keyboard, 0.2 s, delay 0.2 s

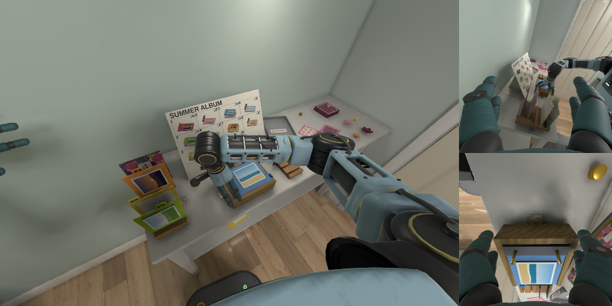R -15 526 307, 18 98 9, -48 0 88, 112, tips 19 -71 128, 19 71 128, -19 71 128, -19 -71 128. L -428 227 213, 83 15 53, 55 -26 -79, 112, tips 19 66 131, 19 -66 131, -19 -66 131, -19 66 131. Base. Head -20 49. Camera 590, 0 75 66, 100 0 0

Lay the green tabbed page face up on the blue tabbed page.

R> a4 r34 s6 k1 j3 x17 thumb 0 7 -1 index 0 -4 0 middle 0 -4 0 ring 0 4 0
